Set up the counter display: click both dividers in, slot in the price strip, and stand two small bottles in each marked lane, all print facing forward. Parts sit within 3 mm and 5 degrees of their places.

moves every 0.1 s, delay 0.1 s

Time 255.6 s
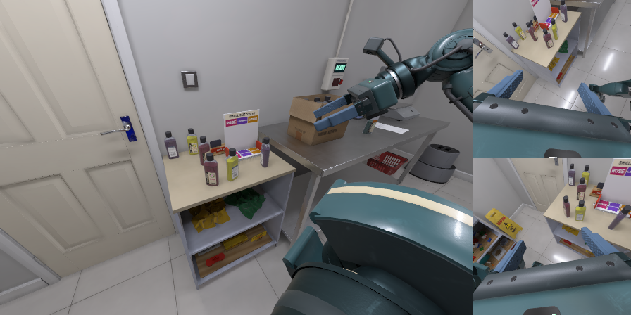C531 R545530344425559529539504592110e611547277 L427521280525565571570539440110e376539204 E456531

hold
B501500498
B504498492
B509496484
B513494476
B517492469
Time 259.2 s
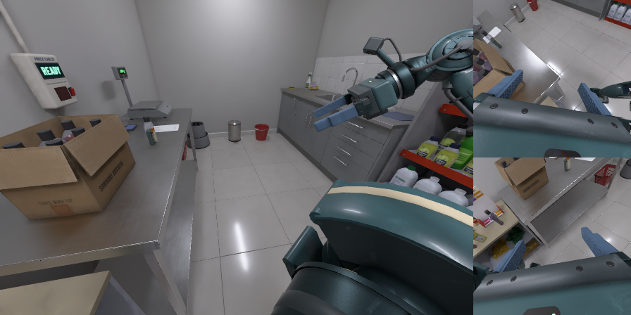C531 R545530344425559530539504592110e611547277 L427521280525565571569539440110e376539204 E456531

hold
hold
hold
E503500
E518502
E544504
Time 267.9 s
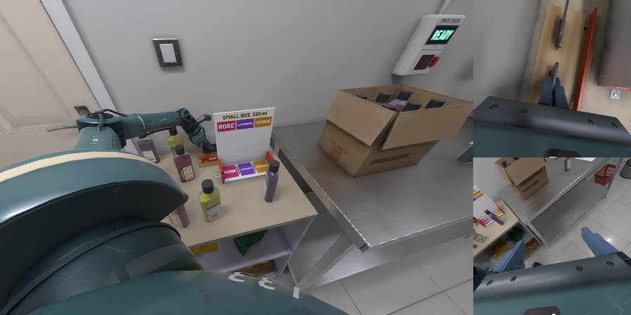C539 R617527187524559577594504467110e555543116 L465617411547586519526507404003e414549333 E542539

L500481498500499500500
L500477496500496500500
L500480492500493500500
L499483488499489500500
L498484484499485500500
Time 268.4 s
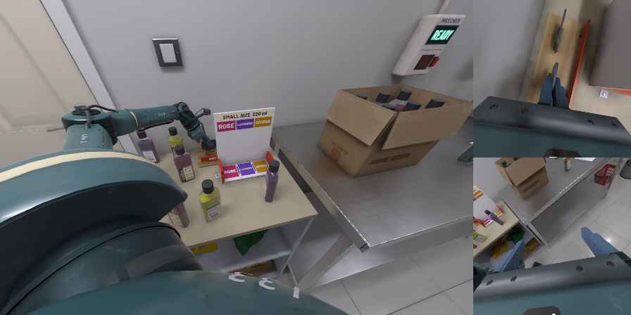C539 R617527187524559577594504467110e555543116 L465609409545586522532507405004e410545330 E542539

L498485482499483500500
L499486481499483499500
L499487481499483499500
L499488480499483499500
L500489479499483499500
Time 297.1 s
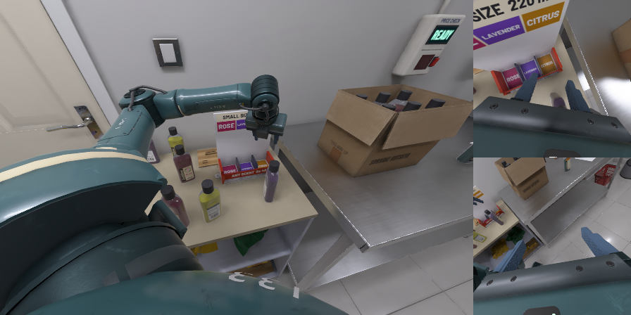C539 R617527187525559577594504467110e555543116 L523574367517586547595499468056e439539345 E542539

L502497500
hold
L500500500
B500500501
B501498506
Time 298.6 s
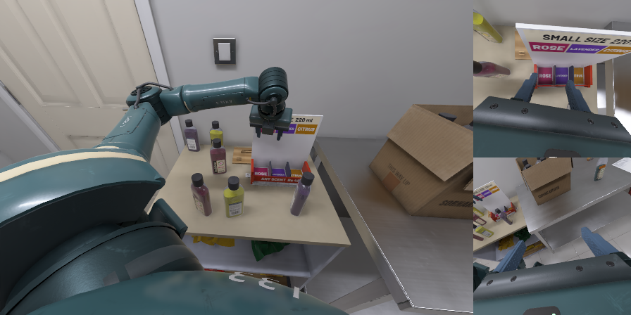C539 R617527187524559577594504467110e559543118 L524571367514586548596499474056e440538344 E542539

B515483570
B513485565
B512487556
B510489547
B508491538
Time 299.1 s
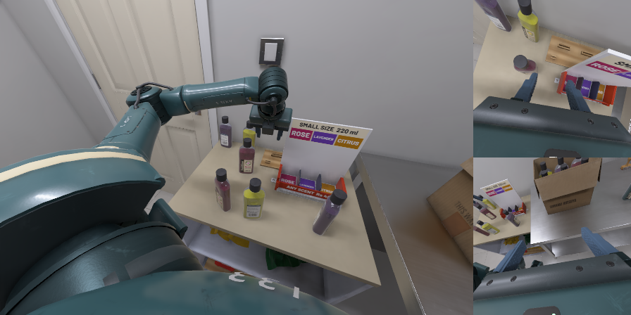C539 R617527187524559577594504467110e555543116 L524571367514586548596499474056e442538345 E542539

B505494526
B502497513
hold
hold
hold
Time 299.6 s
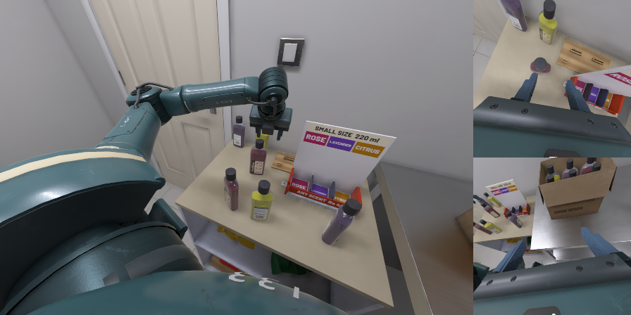C539 R617527187524559577594504467110e555543116 L524571367514587548596499474056e442538346 E542539

hold
E498501
E482503
E454507
E428510
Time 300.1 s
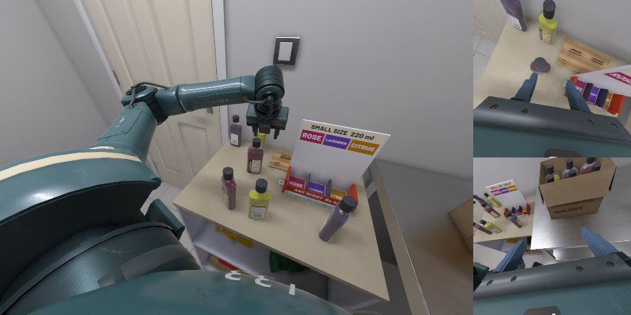C540 R619527192521559578596504471110e559543119 L518571368512587549597499478056e437538343 E540540

E419511
E433509
hold
hold
hold
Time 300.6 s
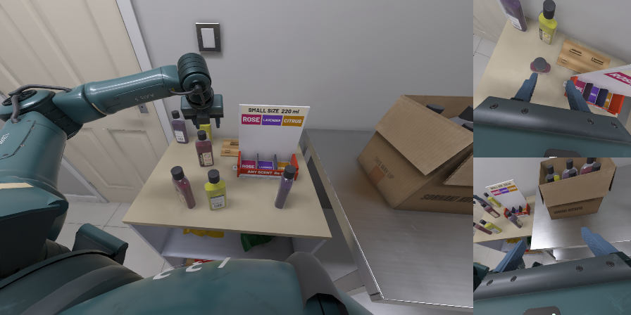C542 R624526235494559581600504504110e592542146 L470570367495587550599499511056e402536317 E521542

hold
hold
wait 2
L491506508500497500500
L483511515500495500500
L479513518500494500500
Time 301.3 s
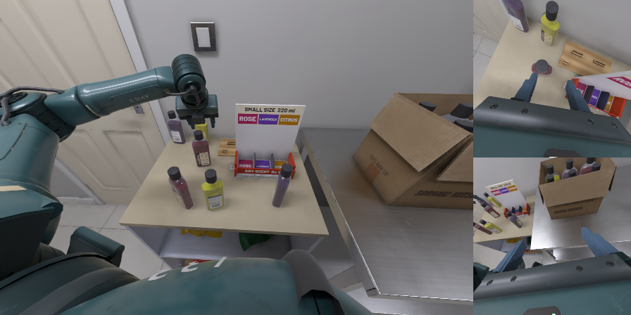C542 R623526237493559581600504506110e593542147 L465572370493587550599499516056e400537315 E520542

L481512517500494500500
L488508510
hold
hold
hold
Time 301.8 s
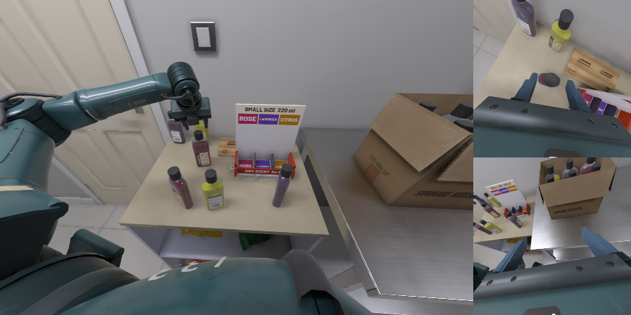C542 R623526237493559581600504506110e593542147 L459576375490587549598499522056e398539314 E520542

L500514502
L499527504500500501500
L499527503
L500518501500500500490
L500510500
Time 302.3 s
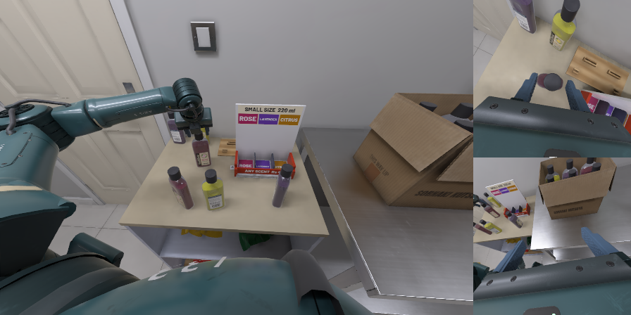C542 R623526237493559581600504506110e593542147 L459586376489587549598500522056e398542314 E520542

hold
hold
L500500500500500500460
L500500500500500500460
L500500500500500500462
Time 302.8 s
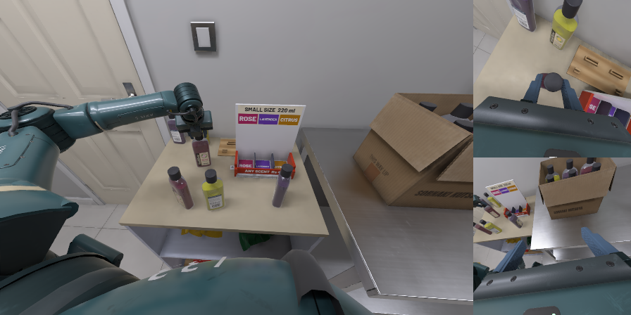C542 R623526237493559581600504506110e593542147 L459587376490587549598500522033e398543314 E520542

hold
hold
hold
L504488499
L511477498500501500500
L524471497501502500500
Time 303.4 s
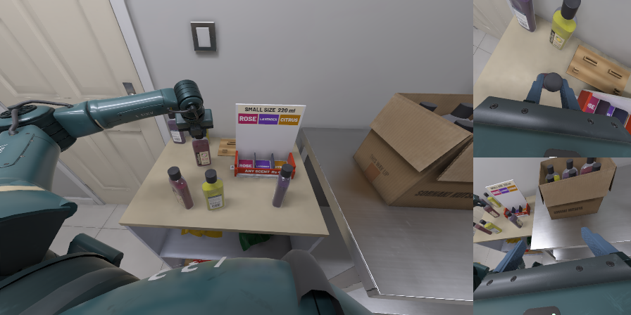C543 R624526237493559581600504506110e593542147 L461584376490587549598500522032e399542314 E520542

Re500499500 L534471496500503500500e523487515
L539472495500504500500
L540475495501506500500
L542478495501509500500
L545481495500511499500
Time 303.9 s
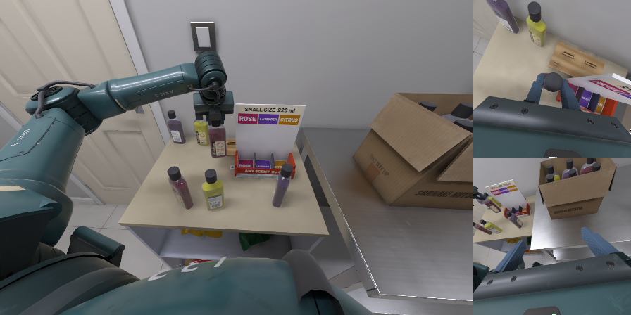C542 R623526237493559581600504506110e593542147 L483568373495586550599500511032e415535324 E520542

L546489497500511499500
L546497499500510500500
L540504501500506500500
L530508501501503500500
L516506501
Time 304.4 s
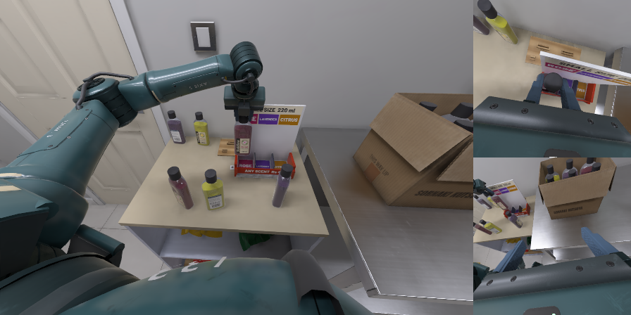C542 R623526237493559581600504506110e593542147 L505568373502587550600500496032e432535328 E520542

hold
hold
hold
hold
L500502504
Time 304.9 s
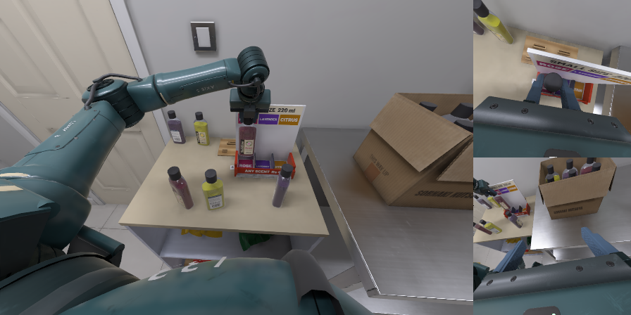C542 R623526237493559581600504506110e593542147 L506568373502586550600500496032e433535328 E520542

L499507508499500500500
L500518506
L500527502
L500527500
L500521500e499505500
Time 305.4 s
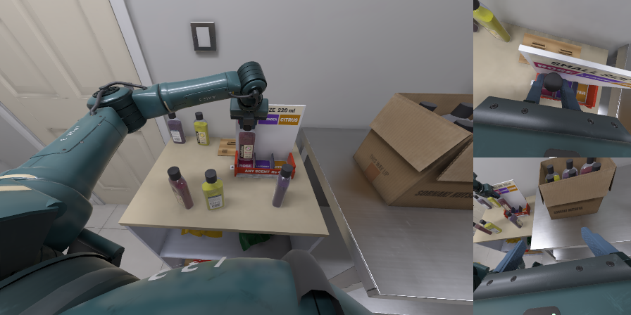C542 R623526237493559581600504506110e593542147 L506579375502587549600500496032e432540328 E520542

L500511500e500502500
L500502499e500501500
hold
hold
L500501501
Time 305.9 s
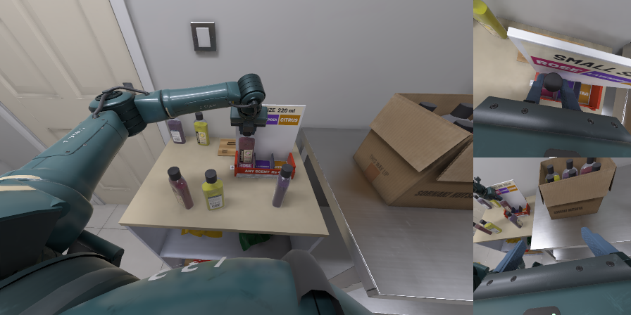C542 R623526237493559581600504506110e593542147 L506582375502587550600500496032e432541328 E520542

L500502501
L501502501
L501502500500500500513
hold
hold
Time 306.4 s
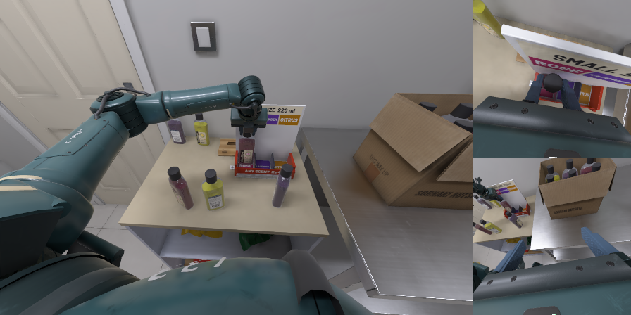C542 R623526237493559581600504506110e593542147 L506583376502587550600500496039e432541329 E520542

hold
hold
hold
hold
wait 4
L500486497
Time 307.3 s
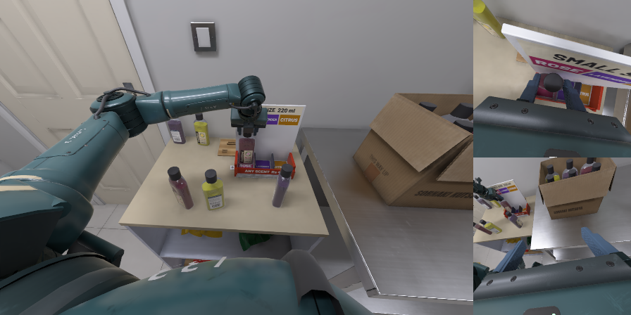C542 R623526237493559581600504506110e593542147 L506583376502587549600500496045e432541329 E520542

L497474494
L481473494501501500500
L465481498501503500511
L455488504501504500500
L454494510501504499500
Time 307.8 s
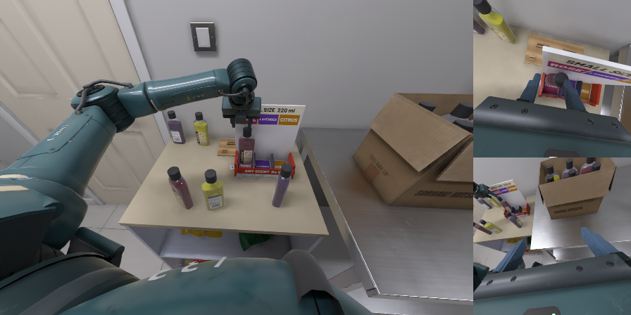C542 R623526237493559581600504506110e592542147 L498573374503586550600500494046e424537327 E520542

L457499518501504500500
L461502527501503500500
L465504533500502500500
L467504535500503500500
L469505537501504500500
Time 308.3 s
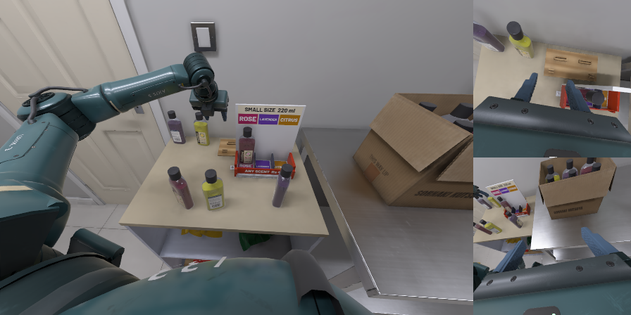C542 R624526237493559581600504506110e593542147 L475572385507586551599499487056e407539320 E520542

L471505538502504500500e495500498
L472505539502504500500
L472504538502504499500
L476505533501504499500
L481504526501504500500
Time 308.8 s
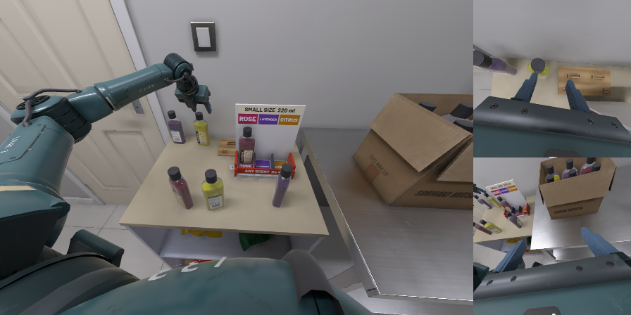C542 R623526237493559581600504506110e593542147 L457575408513584552598499479056e406540319 E520542

L490501514
hold
L500499501
hold
hold
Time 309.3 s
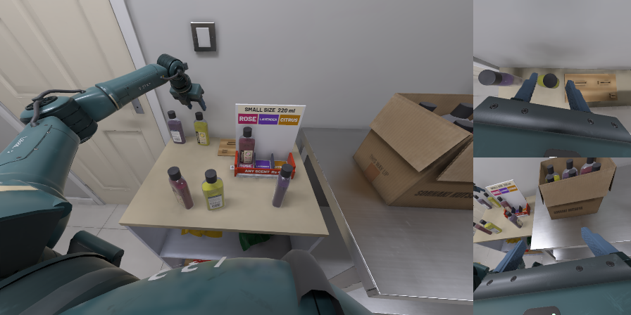C542 R623526237493559581600504506110e593542147 L453576413514584553597499476056e407540320 E520542

L500514501501499500500
L500527503
L500528503
L500519501500500500490
L500510500
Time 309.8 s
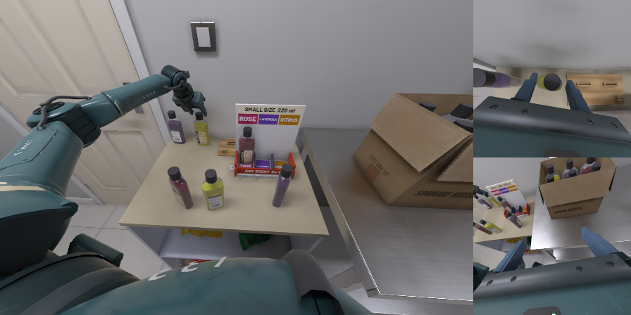C542 R623526237493559581600504506110e593542147 L453585414513584553597499477056e408544320 E520542

L500504500
L500501500
hold
L500500500500499500460
L500500500500500500460
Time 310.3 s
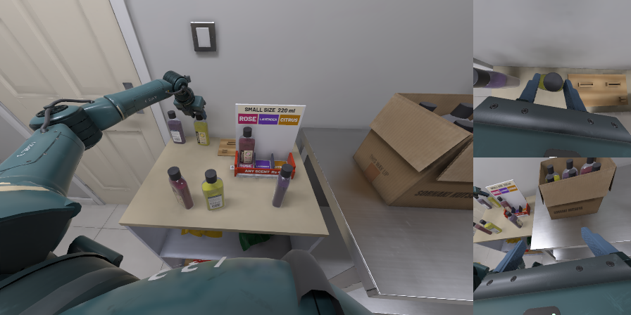C542 R623526237493559581600504506110e593542147 L453587414513583553597499477042e408545320 E520542

L500500500500500500462
hold
hold
hold
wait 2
L503489495
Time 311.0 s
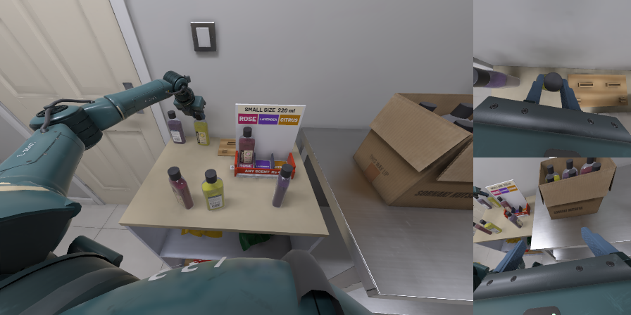C542 R623526237493559581600504506110e593542147 L453587414513583554597499478032e408545320 E520542

L507479488500499500500
L515476476
L522480464500498500500
L525482460500497500500
L526484459500497500500
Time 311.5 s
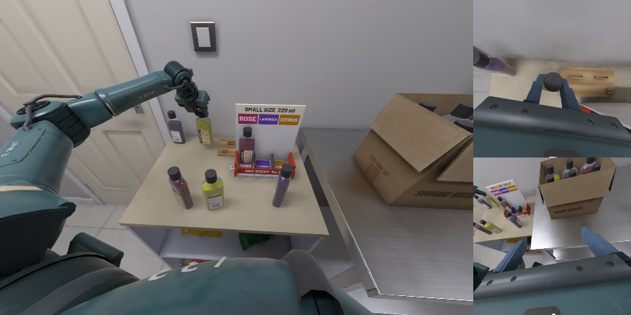C542 R623526237493559581600504506110e593542147 L461578402511583554598500480032e404542318 E520542

L526485459500497499500e497492499
L526485459500496499500e501491501
L527485461499495500500e508493505
L531486462500496500500e514492508
L532486464500496500500
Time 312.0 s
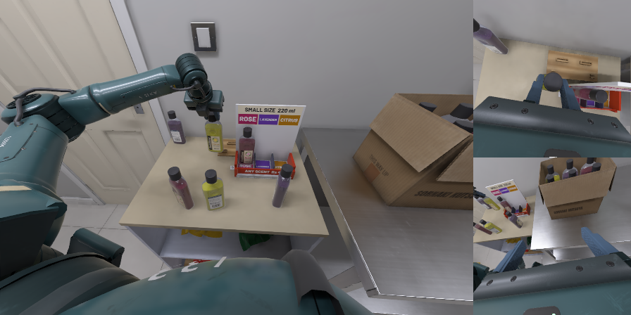C542 R624526237493559581600504506110e593542147 L477569378507583555599499488032e405537319 E520542

L534486464500496500500
L535487467500497500500
L538489471500498500500
L543492480500498500500
L547496488500498500500
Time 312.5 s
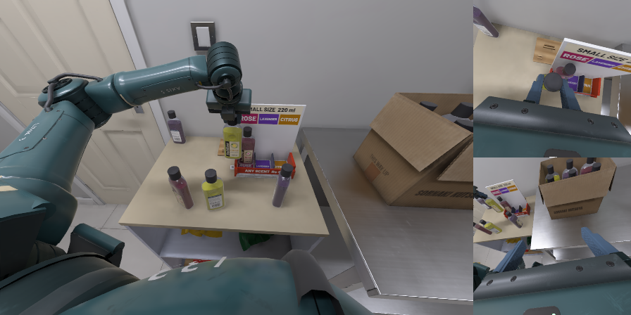C542 R623525237493559581600504506110e593542147 L498563362504583555600499494032e422533326 E520542

L549500497
L550502503500499499500
L549504508
L547505511
L547507514
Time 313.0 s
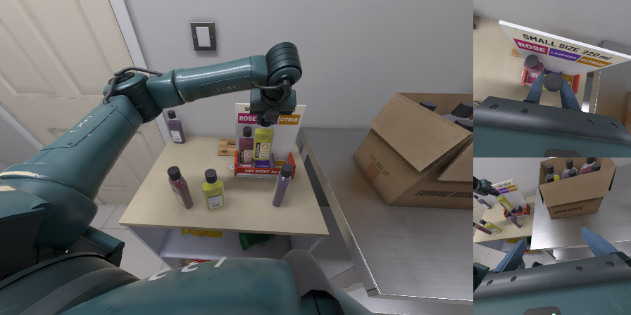C542 R623525237493559581600504506110e593542147 L525564364503584555600499496032e449532329 E520542

L546507516
L540507516
L531506513
L516503508
L504500503500500500500
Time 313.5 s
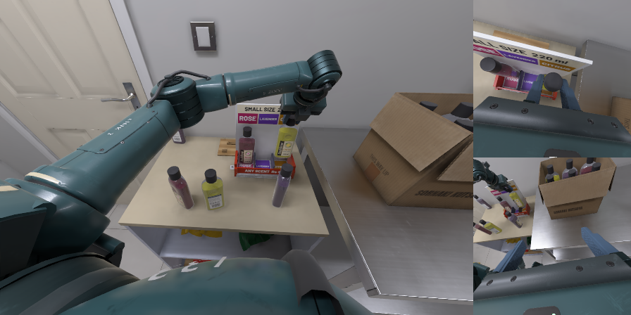C542 R623526237493559581600504506110e593542147 L543568370503584555600499496032e467533326 E520542

hold
hold
L500503505501500500500
L499508509
L499518507
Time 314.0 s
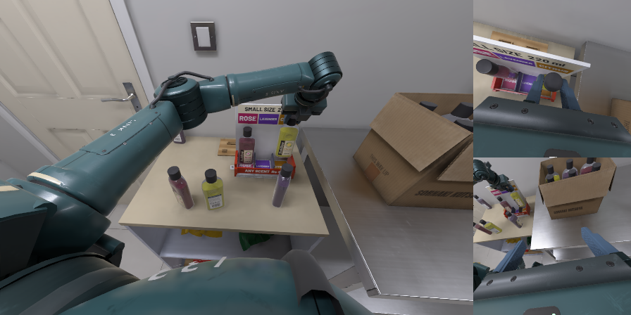C542 R623526237493559581600504506110e593542147 L543570373503583555600499496032e469534325 E520542

L499526502
L500527500
L500521500
L500511499
hold
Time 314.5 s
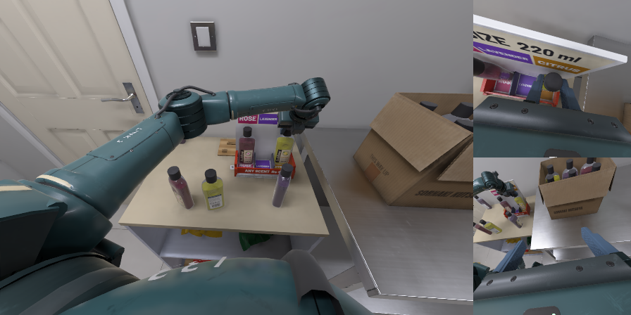C542 R623525237493559581600504506110e593542147 L543581373503583555600499496032e468539326 E520542

hold
L500500500
L501502501
L501502500
L500502500500500500513
hold
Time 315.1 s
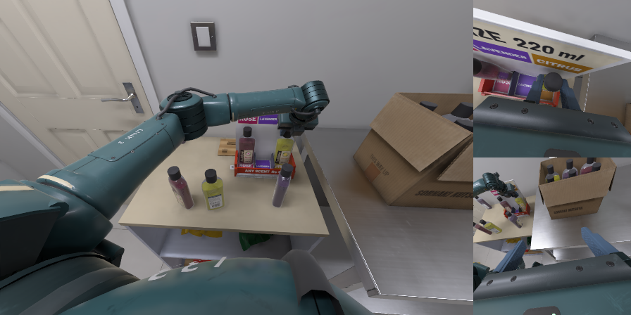C542 R623526237493559581600504506110e593542147 L544582374503583555600499496032e469540326 E520542

hold
hold
hold
hold
L500486495
L498474491500502500500
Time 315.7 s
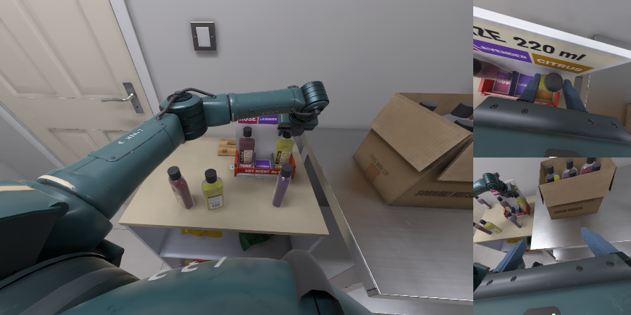C542 R623526237493559581600504506110e593542147 L543583374503583555600499496045e469540326 E520542

L493477488500508500500
L488489487499514501511
L485495488498517501500
L485498488498518500500
L485500489499518500500
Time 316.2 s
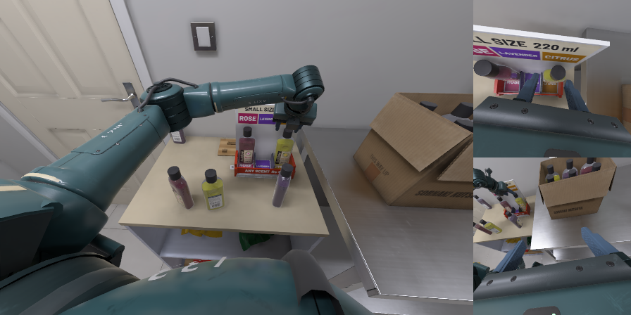C542 R623525237493559581600504506110e593542147 L538574367514584552597500475056e454537329 E520542

L485501489499518500500e469501503
Re498496499 L485501489499518501500e470500501
Re502503501 L485501488498518501500
L485501488498517501500
L485500488499518501500
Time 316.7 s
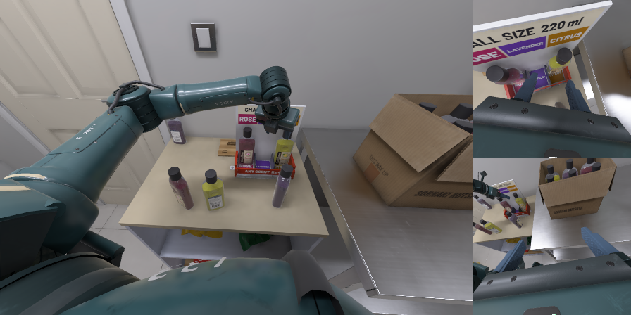C542 R623525237493559581600504506110e593542147 L530573361530585543582499443056e438538329 E520542

L485501488499518501500e473500497
L485501489499518501500
L485501489499518501500
L485501488499518501500
L485501488499518501500
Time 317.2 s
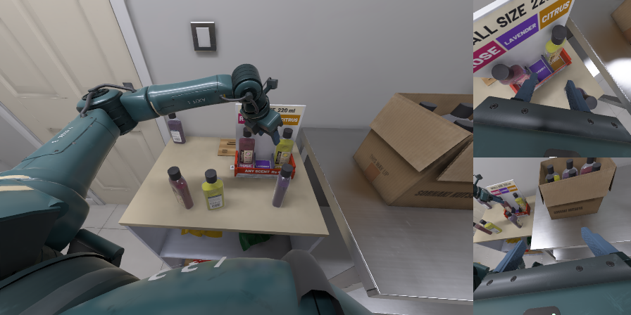C542 R624526237493559581600504506110e593542147 L521574354541586529558500419056e424540327 E520542

L484501488499518501500
L484501488499518501500
L484501489499518501500
L485501489500518502500
L485500488500517502500
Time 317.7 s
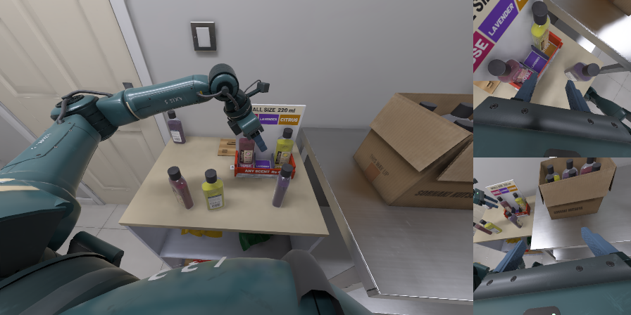C542 R624526237493559581600504506110e593542147 L513575348547588513527500404056e414542323 E520542

L484500488499518501500
L483501489499518501500
L483501489500518502500
L484501488500518502500
L483501488500518501500
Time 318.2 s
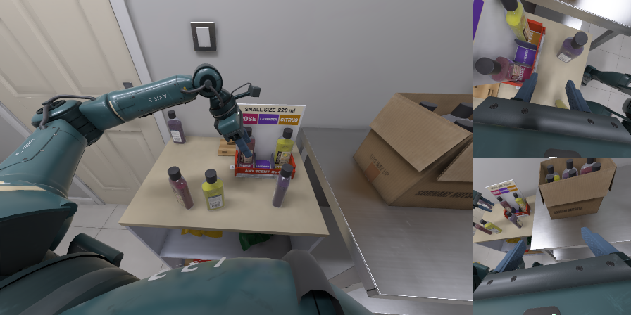C542 R623526237493559581600504506110e593542147 L504575341546589497493500400056e408543320 E520542

L483501488500518501500
L483501489500518501500
L483501489500518501500
L482501488501518502500
L482500488501518502500e491497495
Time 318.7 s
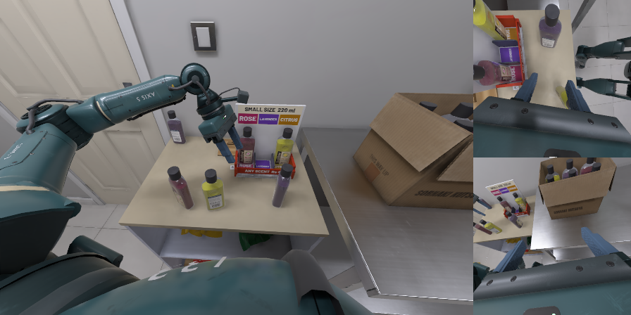C542 R623526237493559581600504506110e593542147 L495576335541590483463500407056e404544318 E520542

L481500488500518501500
L480501488500518501500
L478502487501518501500
L478501487501517501500
L481500488500515501500
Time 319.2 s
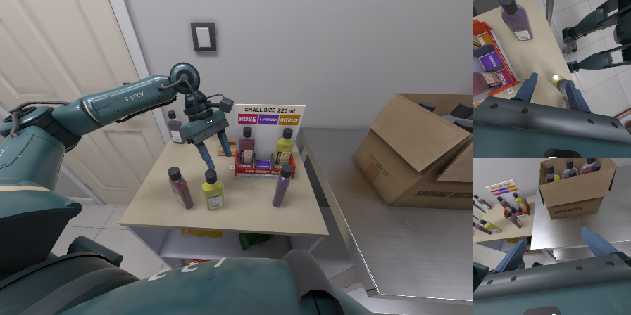C542 R623526237493559581600504506110e593542147 L484576328532591472433501426056e399543315 E520542

L484500490500512501500
L491501494
L497500498500502500500
hold
hold
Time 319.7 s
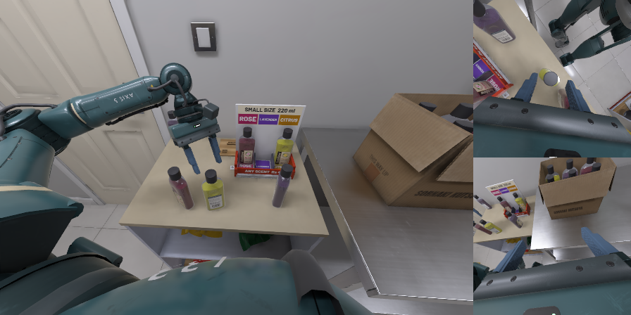C542 R623526237493559581600504506110e593542147 L477576324525591468421500439056e396543312 E520542

L502514499500499501500
L504527497500498501500
L503527498
L501519500500499500490
L500510500
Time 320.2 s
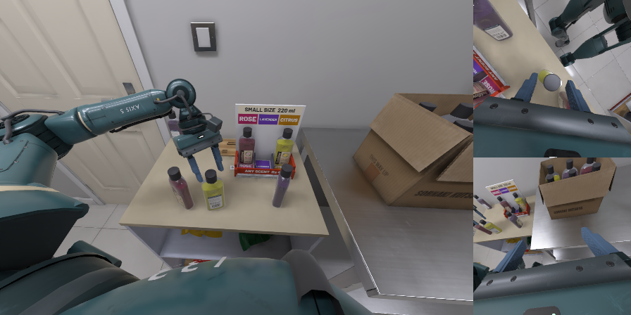C542 R623526237493559581600504506110e593542147 L479586323525591468422499437056e396547312 E520542

L500504500
hold
hold
L500500500500500500460
L500500500500500500460
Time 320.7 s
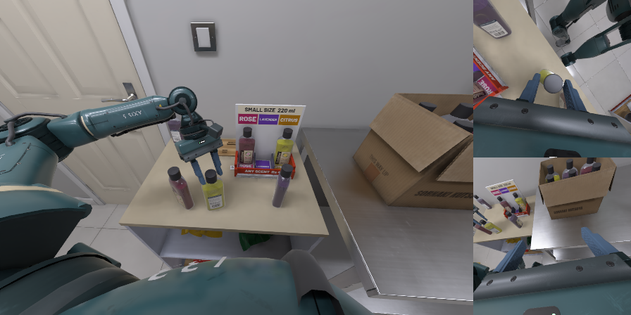C542 R623526237493559581600504506110e593542147 L479588323525591468422499437042e396547312 E520542

L500500500500500500462
hold
hold
hold
L502491501500497500500
L504483502500494500500
